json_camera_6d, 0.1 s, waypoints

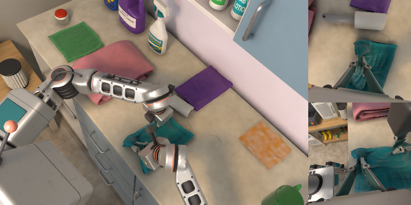R -63 169 1059, -48 1 88, 73 -56 40, 8. L 15 78 1129, 2 36 93, 70 66 -27, 7. Camera 1050, 8 -52 -85
{"right": {"position": [-0.063, 0.169, 1.059], "rotation": [-0.493, -0.831, -0.260, 0.725, -0.557, 0.405], "gripper": 0.008}, "left": {"position": [0.015, 0.078, 1.129], "rotation": [0.711, -0.659, 0.245, 0.703, 0.659, -0.268], "gripper": 0.007}}

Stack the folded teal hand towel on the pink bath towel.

{"right": {"position": [-0.117, 0.092, 1.040], "rotation": [-0.442, -0.835, -0.327, 0.739, -0.546, 0.395], "gripper": 0.005}, "left": {"position": [-0.036, 0.001, 1.109], "rotation": [0.746, -0.657, 0.109, 0.666, 0.728, -0.164], "gripper": 0.000}}
